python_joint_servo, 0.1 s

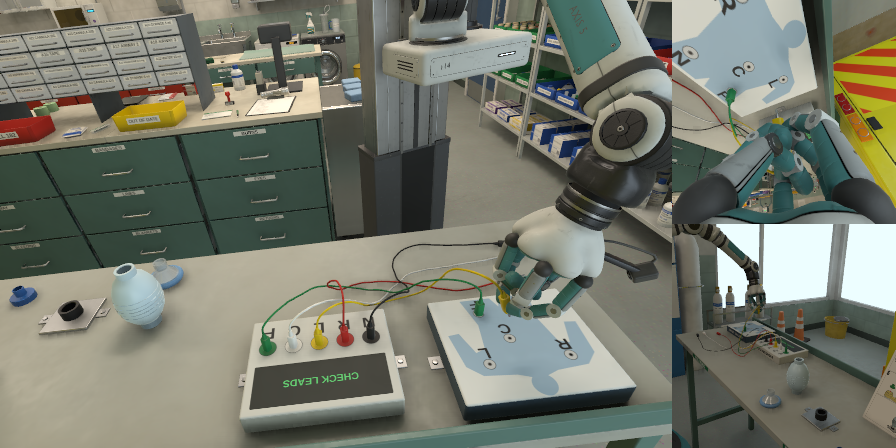R joints 18 67 61 -28 56 95, 677 -305 992, -13 -37 -92, -8 -92 38, 23, tips 0 32 90, 5 2 139, -3 -11 125, 8 -14 107, -18 -6 145. Torso joints 877. Base. Camera 933 -630 1381, -79 27 -54, 38 92 -10
arm.servo_j([0.317, 1.172, 1.068, -0.492, 0.969, 1.652])
arm.gripper.move(0.023)
arm.move_thumb(0.000, 0.032, 0.090)
arm.move_index(0.005, 0.002, 0.139)
arm.move_middle(-0.003, -0.011, 0.125)
arm.move_ring(0.008, -0.014, 0.107)
arm.move_little(-0.018, -0.006, 0.145)
torso.move(0.877)
base.move(0.000, 0.000, 0.000)

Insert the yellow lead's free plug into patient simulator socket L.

arm.servo_j([0.278, 1.303, 0.985, -0.714, 0.955, 1.804])
arm.gripper.move(0.029)
arm.move_thumb(0.000, 0.028, 0.100)
arm.move_index(-0.010, 0.002, 0.127)
arm.move_middle(-0.011, -0.015, 0.115)
arm.move_ring(0.012, -0.017, 0.093)
arm.move_little(-0.004, -0.002, 0.138)
